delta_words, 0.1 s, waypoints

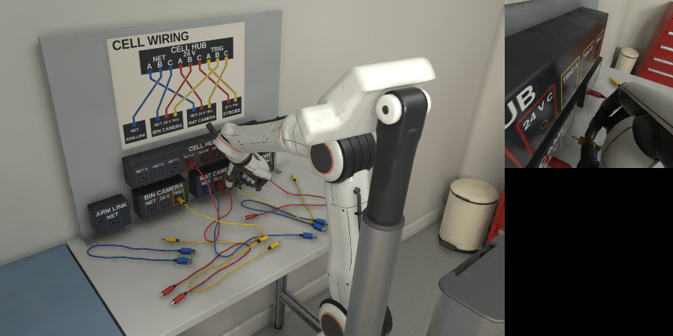R -42 724 1220, -34 91 24, 75 10 65, 0, tips 24 53 155, 27 79 157, 9 65 87, -15 62 78, -32 60 71. Base. Camera 772, 1 47 88, 100 -1 0

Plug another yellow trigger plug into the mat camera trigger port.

R left 3 up 2 away 4 tipnear 5 cw 2 tipright 4t502513494i503486491m500499501r500500501l501500500 B500500500
